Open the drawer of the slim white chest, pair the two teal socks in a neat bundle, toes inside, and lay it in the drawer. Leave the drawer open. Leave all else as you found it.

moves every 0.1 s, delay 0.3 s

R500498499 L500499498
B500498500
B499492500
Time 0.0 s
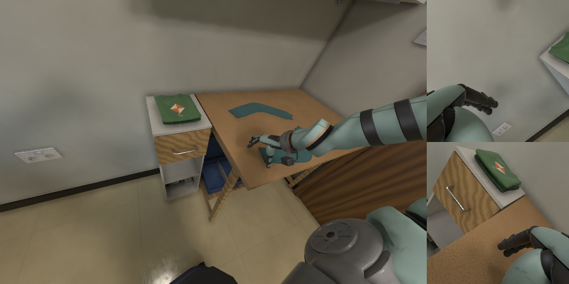C546 R560593326500600500450500587081t513490603i518589604m503590605e601492268 L439519294500600500550500413080t513510603i518411604m503410605e404495218 E468531

R501499499 B498484500
B497476500
L505497501 B495468499
B494461499
B494455500
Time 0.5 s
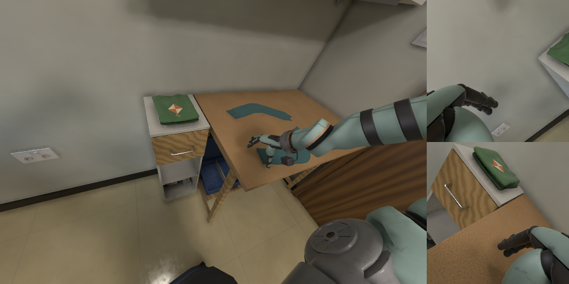C546 R561592326500600500450500587081t513490603i518589604m503590605e601492268 L439520294500600500550500413080t513510603i518411604m503410605e404495218 E468531

B493449500
B492444499
B492440499
B492436499
B491433499
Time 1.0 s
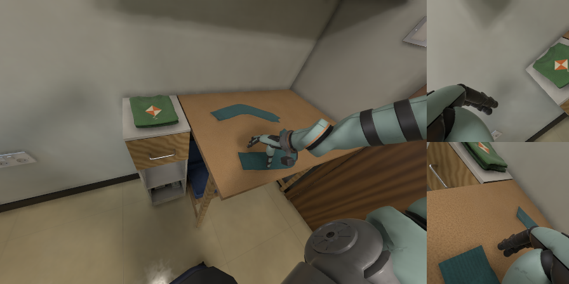C546 R561592326500600500450500587081t513490603i518589604m503590605e598492268 L439519294500600500550500413080t513510603i518411604m503410605e402495217 E468531

B490432499
B490431499
B491432499
B491433499
B491435499
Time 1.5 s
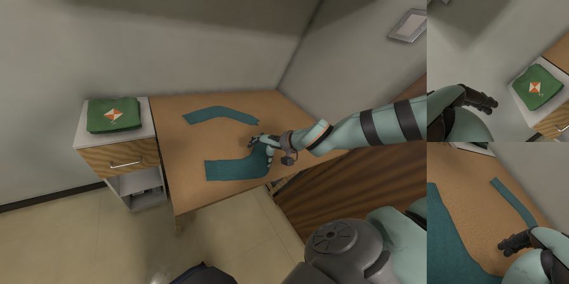C546 R560593326500600500450500587081t513490603i518589604m503590605e597492267 L439519294500600500550500413080t513510603i518411604m503410605e401495216 E468531

B492438499
B492442499
B493447500
B494453500
B494459499
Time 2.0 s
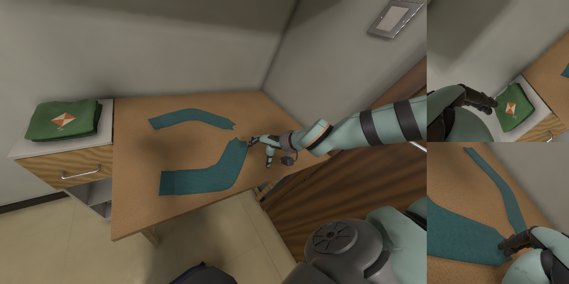C546 R560593326500600500450500587081t513490603i518589604m503590605e597492267 L438519294500600500550500413080t513510603i518411604m503410605e401495216 E468531

B495466499
B496473500
B497481500
B499489500
hold
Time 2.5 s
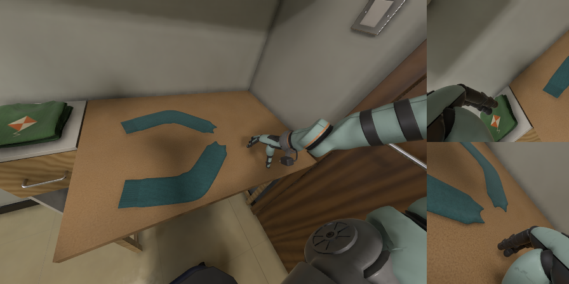C546 R560593325500600500450500587081t513490603i518589604m503590605e598492268 L438519294500600500550500413080t513510603i518411604m503410605e402495217 E468531

hold
hold
hold
hold
hold
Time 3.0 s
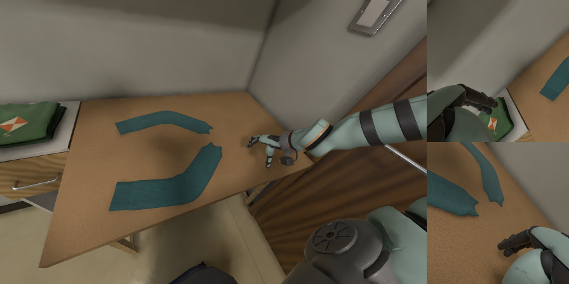C546 R560592325500600500450500587081t513490603i518589604m503590605e601492268 L438519294500600500550500413080t513510603i518411604m503410605e404495217 E468531

hold
hold
E504500
E524502
E554505
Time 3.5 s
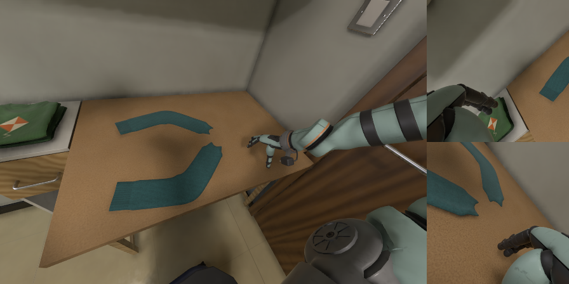C546 R560593326500600500450500587081t513490603i518589604m503590605e601492268 L439519294500600500550500413080t513510603i518411604m503410605e404495218 E468531

E585507
E604509
E604509
E584507
E552504
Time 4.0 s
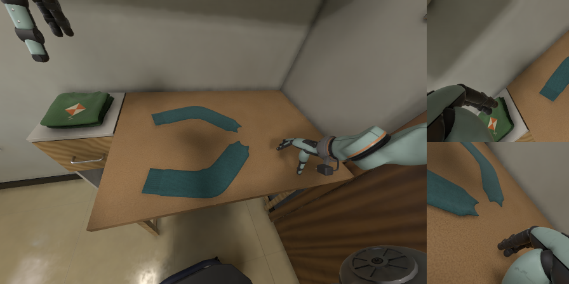C550 R583592309500600500472500596081t513490603i518589604m503590605e608491244 L457518308500600500528500404080t513510603i518411604m503410605e405494242 E482533

hold
hold
hold
hold
hold
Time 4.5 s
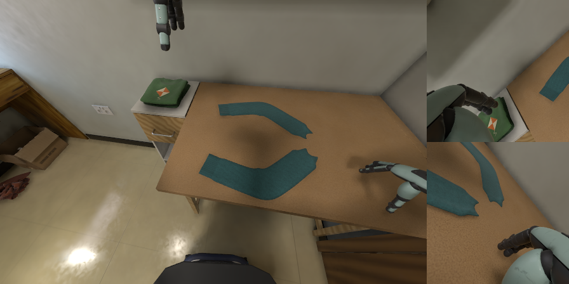C553 R606591278500600500506500600081t513490603i518589604m503590605e609490208 L487517318500600500494500400080t513510603i518411604m503410605e417494273 E503534

hold
L488499503503500500500t500499500
L475500508506501499500t500493502i500504501m500503500
L462501513508502499500t500498501i500502501m500502500
L454502516509502499500t500495501i500505501m500505500
L452502517510501498500t500496500i500505500m500505500
L453502518511501498500i500505500m500505500
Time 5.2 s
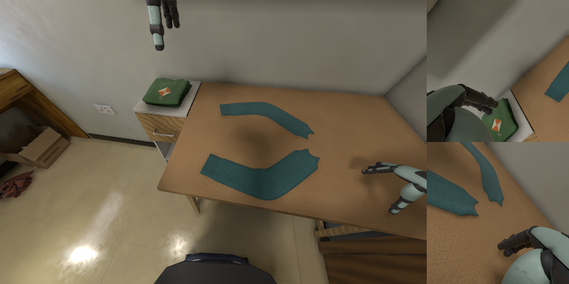C553 R606591277500600500506500600081t513490603i518589604m503590605e608490207 L483518321501600504493504400080t513509604i518412605m503411605e412496273 E503534

L453502518511502499500i500504500m500505500
L453503517511502499500t500495500i500505500m500505500
L453505517511501499500t500493500i500505500m500505500
L455510517511501499500t500504499i500504500m500505500
L461521517511502499500t500508498i500504500m500505500
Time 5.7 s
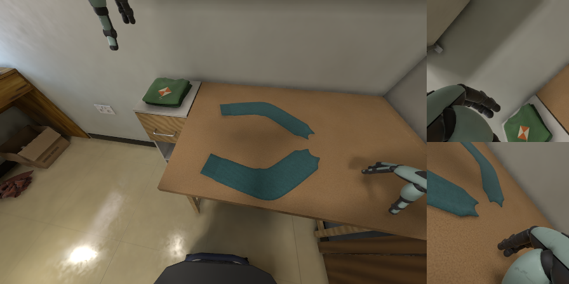C553 R607591277500600500506500600081t513490603i518589604m503590605e609490207 L458520332504597524490524403072t513503604i518419605m503418605e392509266 E503534

L469532515510502499500i500504500m500505500
L482541511509501499500t500495500i500502500m500501500
L493547508507501499500t500481501i500508500m500504500
L498549506506501499500t500495500i500502500m500503500
L500549505505501499500t500497500i500502500
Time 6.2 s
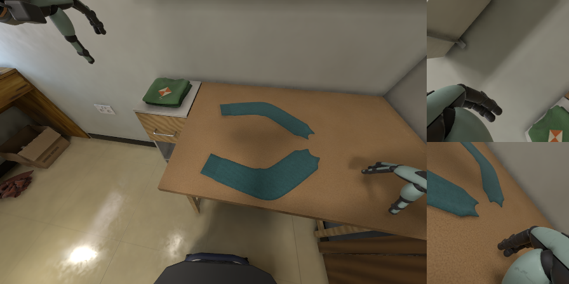C553 R607591277500600500506500600081t513490603i518589604m503590605e609490207 L436529343507590542488543411067t513505604i518426605m504425605e379519252 E503534

L502549505505501499500t500500499
L502550505505501499500m500502500e500514510
L501550505505501499500t500497500
L501549505506501500500t500497500i500503500m500502500
L501549505506501500500t500488499i500509499m500504499
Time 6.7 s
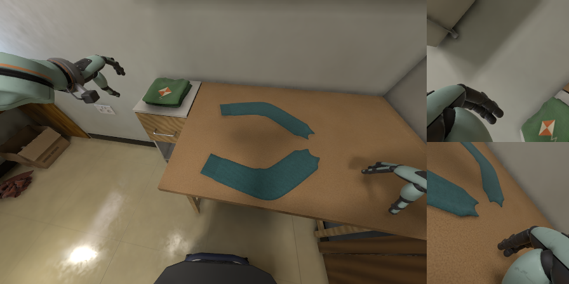C553 R607591277500600500506500600081t513490603i518589604m503590605e609490207 L434557347510585552487553416053t513496605i518430605m504429605e376527251 E503534

L501549505505501499500t500499500i500501500m500501500
L501549505505500499500t500494500i500503500m500502500e504535514
L501549505506500500500t500502500i500497500m500500501e506536514
L501549505506501500500e507539512
L502549505506501500500t500501500e509543509
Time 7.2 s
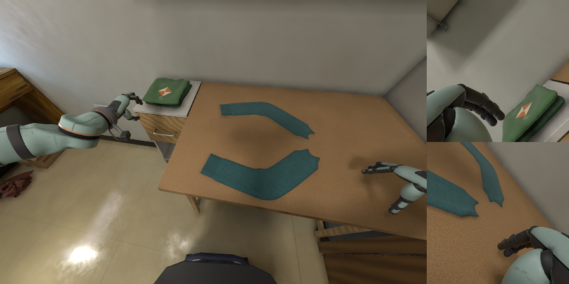C553 R607591277500600500506500600081t513490603i518589604m503590605e609490207 L435585351512579560486561422040t513487604i518436605m504433605e376540257 E503534

L501547505506501500500e511543507
L501545504505501499500i500501500m500501499e513540506
L501537503504500499500i500501500
L501525502503500500500m500501500
L500512500
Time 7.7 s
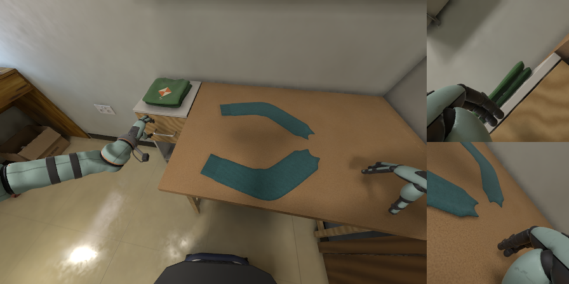C553 R607591277500600500506500600081t513490603i518589604m503590605e609490207 L436613355514573567486569429043t513488604i518433605m504432606e380561262 E503534

L500502499
hold
hold
hold
hold
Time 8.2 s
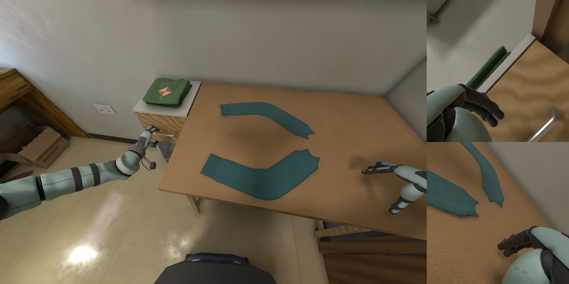C553 R607591277500600500506500600081t513490603i518589604m503590605e609490207 L436626356515570570486572432042t513488604i518434605m504434605e384572263 E503534

L500497499
L500496499
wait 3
L501505506t500498500i500501500m500501500
L503512513t500491499i500505500m500503499
L504516516t500496500i500504500m500504500
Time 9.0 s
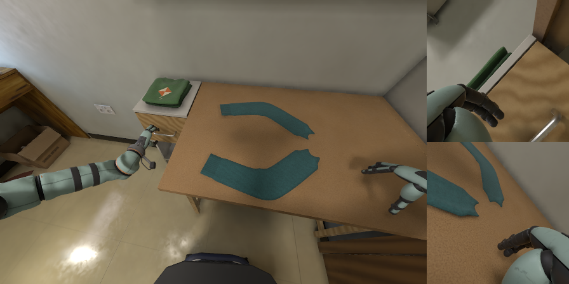C553 R607591277500600500506500600081t513490603i518589604m503590605e609490207 L436625356515570570486572432042t513488604i518434605m504434605e384572263 E503534

L503516517t500489498i500507499m500505499
L503514515t500500501i500501500m500501500
L503511512t500496500i500503500m500502500e516509511
L502506507t501487497i500509499m500505499
Lt500498500i500501500m500501500
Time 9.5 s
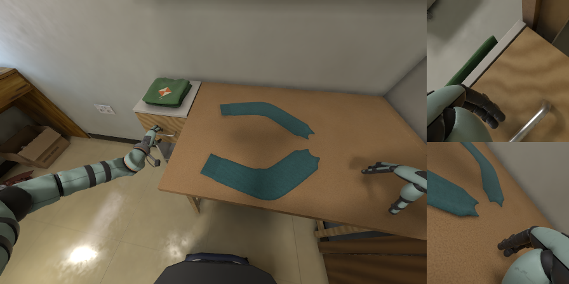C553 R607591277500600500506500600081t513490603i518589604m503590605e609490207 L437632363515570570486572432032t513482604i518438605m504437605e390578267 E503534

Lt500504501i500498501
Lt499504502i500499501m500501501
Lt500498501i500503501m500504501
Lt500495500i500505500
Lt500494500i500506500m500505500
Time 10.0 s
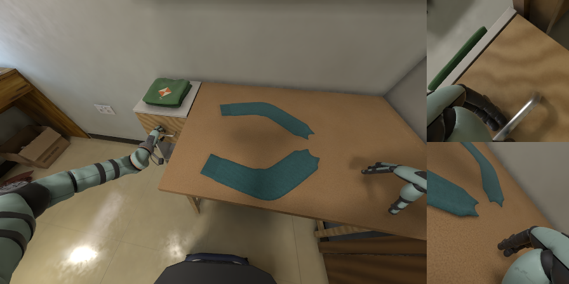C553 R607591277500600500506500600081t513490603i518589604m503590605e609490207 L438636367515570570486572432022t513476604i518442605m504440605e394581270 E503534

Lt500495500i500506500m500506500
Lt500495500i500506500m500506500
Lt500495500i500506500m500506500
Lt500495500i500507500m500506500
Lt500495500m500506500
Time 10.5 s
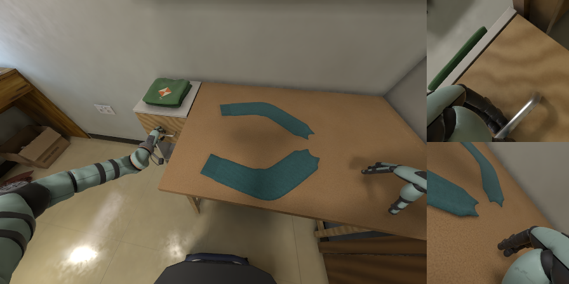C553 R607591277500600500506500600081t513490603i518589604m503590605e609490207 L438636367515570570486572432013t513473605i518447606m504446606e394581270 E503534

Lt500500499i500501499
Lt501485494i499512495m500505497
Lt503471485i498521489m500509494
Lt505462477i498527485m501512492
Lt505464478
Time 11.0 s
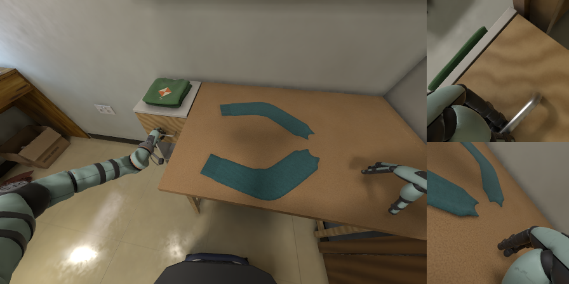C553 R607591277500600500506500600081t513490603i518589604m503590605e609490207 L438636367515570570486572432004t513469605i518452607m504453607e394581270 E503534

Lm500508495
Lt505468479
hold
L499492496
L497492486
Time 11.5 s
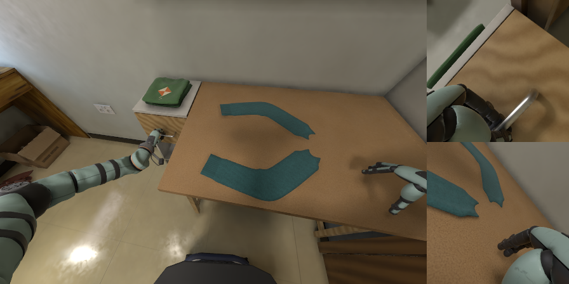C553 R607591277500600500506500600081t513490603i518589604m503590605e609490206 L439637366515570570486571431000t513464603i518458604m506459602e395581269 E503534

L495492475
L493492466
L492492460m501507496e480492481
L492492458e480490480
L492492459e482490479
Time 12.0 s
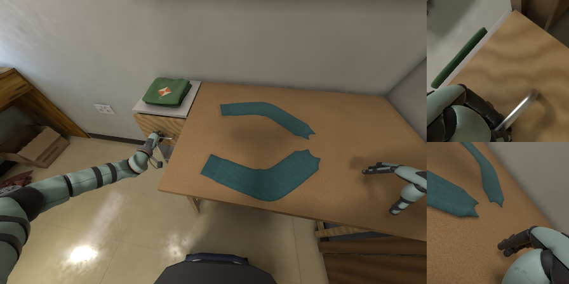C553 R607591277500600500506500600081t513490603i518589604m503590605e609490206 L437637361515570570486571431000t513464603i517458604m503459602e391580266 E503534

L492492459e484490479
L492492458e484490479
L492492458i498521488e485490480
L492493458e487489480
L492492458e489488481
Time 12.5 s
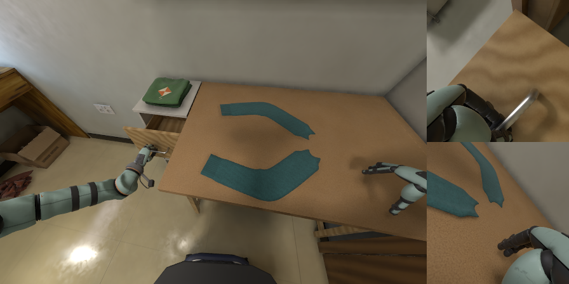C553 R607591277500600500506500600081t513490603i518589604m503590605e609490206 L433638340515570570486571431000t514464603i517458604m506459602e381577254 E503534

L492492460
L494493466i498522486m498506496
L495493474
L497492485
L498492493
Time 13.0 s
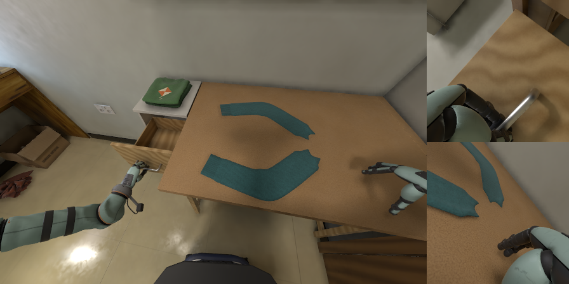C553 R607591277500600500506500600081t513490603i518589604m503590605e609490206 L429637319515570570486571431000t514464603i518458604m506459602e374572243 E503534

hold
hold
Lt504474485i499516491m502504497
Lt501490496i500506497m501501499
Lt500501500i500499500m500499500
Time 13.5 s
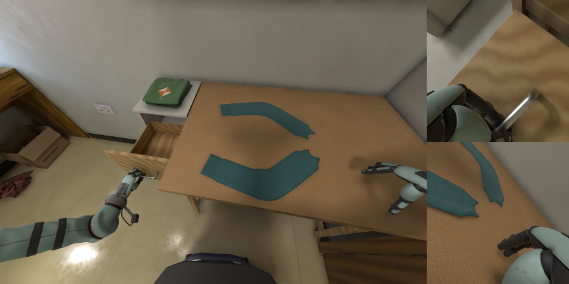C553 R607591277500600500507500600081t513490603i518589604m503590605e609490207 L428638312515570570486571431000t513464603i517459604m502460602e373571240 E503534

L499493498i500499500m499499500
Lt500500499i500498500m499499500
Lt500499499i500498500m499499499
Lt500502499i500494500m499494499
Lt499508499i500487500m499488500
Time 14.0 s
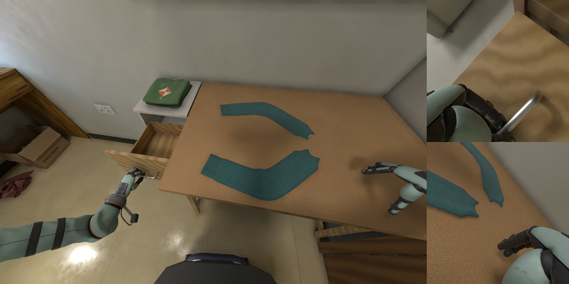C553 R607591277500600500506500600081t513490603i518589604m503590605e609490207 L427637312515570570486572432000t513470605i518457604m502457603e373570240 E503534

Lt499510499i500488501m501484501
Lt499509500m501490502
Lt500503501m502496502
hold
R500497500t500502501i500498501m500498500 L500497498t500502501i500496501m501497501
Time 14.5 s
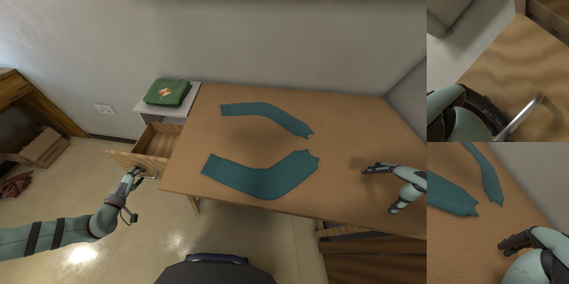C553 R607591278500600500506500600081t513490603i518589604m503590605e609490208 L427636313515570570486572432021t512478604i518444605m501444603e372570241 E503534

R499493504500499500500t500505501i500497501 L498488491t500503500i500495500m501496500
R498490508500497500500t500502501i500498501e497498504 L497479485498501501500t500501500i500498500m501498500
R497490508t500501500i500498500m500498500e500501501 L498474489493505503500t500502500i500497500m501498500
R498492506501498500500t500501500i500498500m500497500e501501501 L499472496488508506500
R499493505t500505501m500499500e501500502 L500471500486509507500
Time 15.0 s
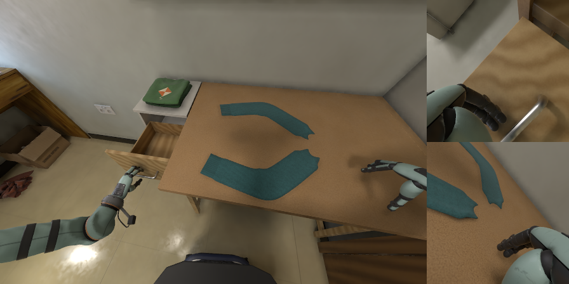C553 R607590279500600499505501600081t513493604i518587605m503588605e608490209 L427633310515570570485571431030t512482605i518439606m503439605e372568240 E503534

R499494505500498500500t500510502i500498501m500498501e501500502 L500471501485510506500
R499494505t500501500i500501499m500497500e501501502 L500472501485510506500
R499493505500499500500t500506501i500501500e500500502 L500473501486510507500
R498493504501498500500t500497499i500504499m500499500e500500502 L500473501486509507500
R498494504t500499500i500499500e501501502 L499474501486509507500
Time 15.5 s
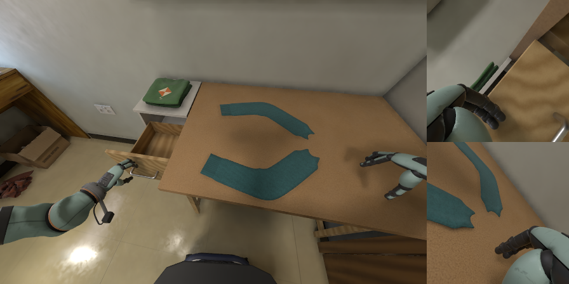C553 R605586283500600500501500600072t513499605i518581607m503586606e608489209 L426619308515586548467550420033t512483605i518437606m504438605e369543239 E503534

R499494503500499500500t500506501i500495501m500497500 L500478501488508505500
R500495502t500500499i500501500m500498500 L501483500491506503500
R500496502t500499499i500500499m500501499 L500485500493505503500
R499496502500499500500t500508500i500495500m500497500 L499485500493505503500
R499495502t500499500i500502499m500498500 L500486500493505503500
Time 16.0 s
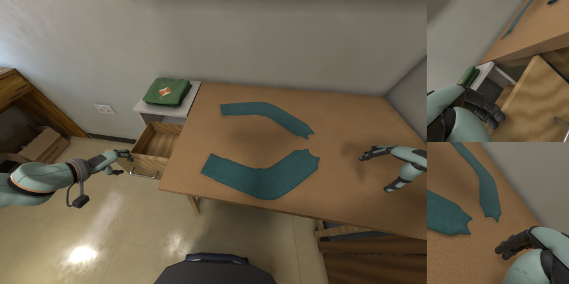C553 R605583286500600500499500600069t513500606i518580607m503582606e608489209 L426607308509597524449525417033t512483605i518437606m504438605e372526235 E503534

R500495502501499500500i500499499m500497500 L501485499492505504500
R500496502t500508500i500496500m500497500 L501485499492505504500e503495503
R499497507500496500500t500501499i500497499m500496500 L503484505492505503500
R498497516500490500500t500500499i500499500m500499500 L505481518492505503500
R498498524500485501500t500506500i500494500m500495500 L508479529494504502500
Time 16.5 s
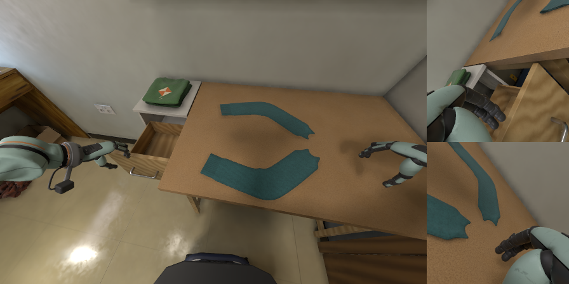C553 R604582288501600500497500600067t513501605i518580606m503580605e610491208 L426599308504599510441510420033t512483605i518437606m504438605e373521234 E503534

R497501527500483500500t500501500i500498500m500498500 L510482535
R494502528500486500500t500504500i500496500m500495500 L517487536t501501500m500499500
R492502527i500496500m500495500 L529491534500498500500
R491503523501503500500t500508500i500494500m500497500 L540495530501496500500
R489503520501509500500t500500499i500499500 L546498526501495501500t500501500
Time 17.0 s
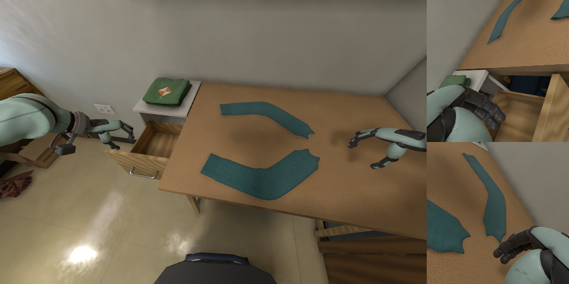C553 R603582299500600499474501597055t513507605i518574606m504575605e624506210 L430590322501600499435500424033t512483605i518437606m504438605e371538243 E503534

R489502519501512500500t500501500i500499500m500499500 L548499523501495501500i500499500m500499500
R490502519501513500500t500506499i500495499m500495499 L549499522501496500500
R489503519501512500500t500499500i500501500m500499500 L549500522502496500500t500501500
R488503518501512500500t500506500i500497500m500498500 L548500522502495500500
R487503518501513499500t500498500i500501500m500499500 L548500522501495500500i500499500
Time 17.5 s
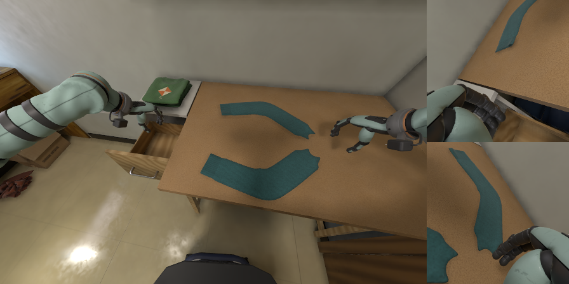C553 R597584312500600499485501599048t513510604i518570606m504571605e634529222 L453589337500600499441499419035t513485605i518437606m504437605e383555268 E503534

R487502518501513499500i500499500 L548500521501496500500
R487502519500512500500i500499500m500498500 L548500521501496500500t500501500m500499500
R488503519500512500500 L547500522502495500500
R488503518501512500500t500501500m500500501 L547500522502495500500
R488503518501512500500t500501500m500499500 L548500522502496500500
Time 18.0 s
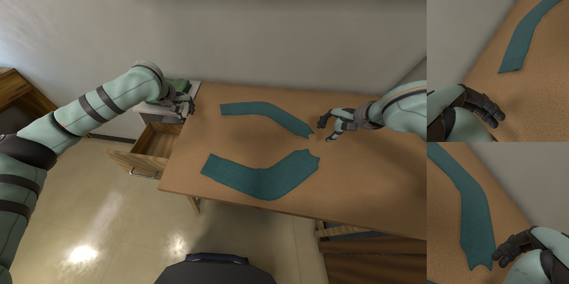C553 R591587323500600500509500600043t513512604i517568605m504568605e633547237 L481589349500600498447499415037t513485605i518436606m504436605e406559287 E503534

R487502518501512499500t500502500i500499500 L547500522502496499500t500501500i500499500m500499500
R487502518501512499500t500506500i500496500m500498500 L546500522502495499500
R488502516501510500500t500502500i500499500m500499500 L541500520502495500500
R491501512500508500500t500499500 L531499515502497500500
R494499507500505500500 L519498509502498500500
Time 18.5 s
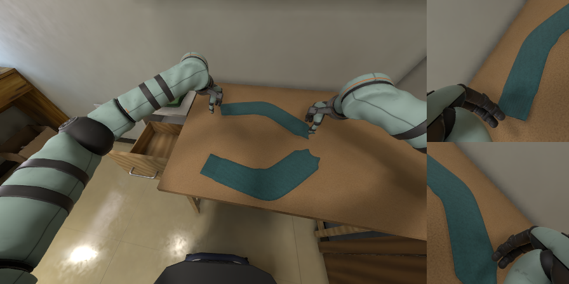C553 R585589334500600500532500595041t513513604i517567605m504567605e625555252 L507590362500600498454499411039t513486605i518435606m504435605e434558297 E503534

Rt500498500 L507498504
R498498499
hold
hold
hold
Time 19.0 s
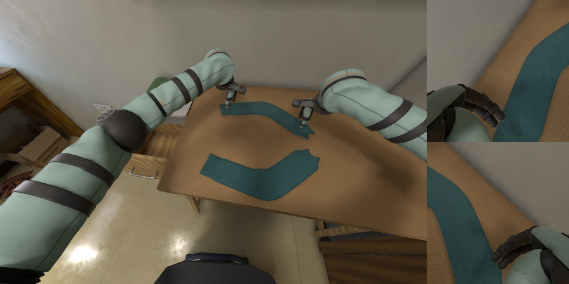C553 R581590339500600500542500591040t513513604i517566605m504566605e619557260 L520590368500600499458499409039t513487605i518435606m504434605e455554297 E503534

hold
R499497498 L498498497
R499496498
hold
L498499498
hold
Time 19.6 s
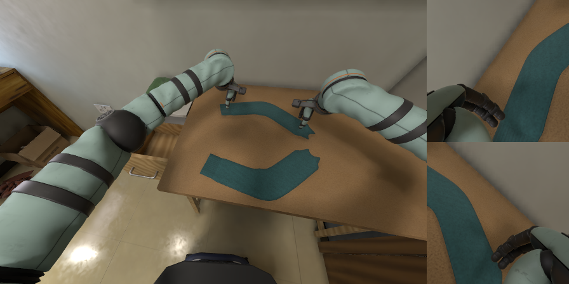C553 R582590339500600500542500591040t513513604i517566605m504566605e620557260 L520590367500600500458500409039t513487605i518435606m504434605e455554297 E503534

R499499499 L499499498
R499506498500501500500 L499506499
R499515498 L499514499
R499520499 L499520499500501499500
R500522499 L499523499
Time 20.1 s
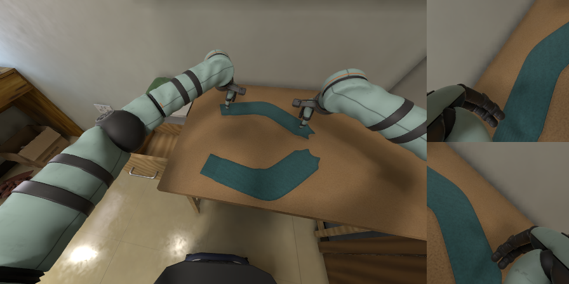C553 R582591339500600500542500591040t513513604i517566605m504566605e620557260 L520591367500600500458500409039t513487605i518435606m504434605e454555297 E503534

R499518499 L499518499
R499512498 L499511499
R499505498 L499505498
hold
R499499499500501500500
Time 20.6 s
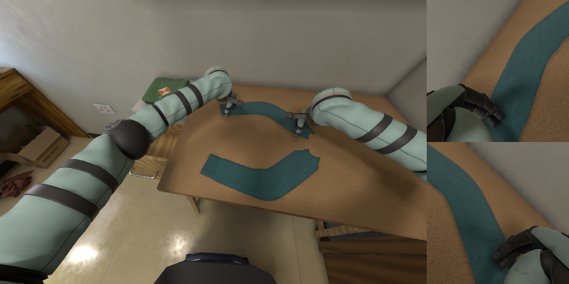C553 R582602339500600499542501591040t513513604i517566605m504566605e619562259 L520602368500600500457500410039t513487605i518435606m504434605e455560296 E503534

hold
hold
Rt500502500i500498500m500498500 Lt500497500i500503500m500502500
Rt500505500i500495500m500495500 Lt500494500i500506500m500505500
hold
Rt500504500i500495500m500495500 Lt500495500i500506500m500505500
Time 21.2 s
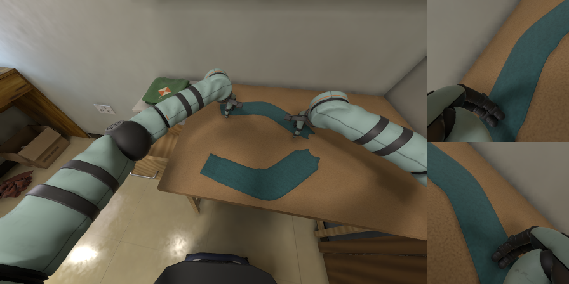C553 R582603339500600500543500590041t513513604i518566605m504566605e619563259 L520603368501600500457500410039t513487605i518435606m504434605e455561296 E503534

Rt500504500i500495500m500495500 Lt500495500i500507500m500505500
Ri500495500m500495500 Lt500495500i500507500m500505500
Rt500504500i500494500m500495500 Lt500495499i500507499m500505500
Rt500504500i500494500m500495500 Lt500495500i500508499m500505500
Ri500494500m500495500 Lt500496500i500508499m500505500
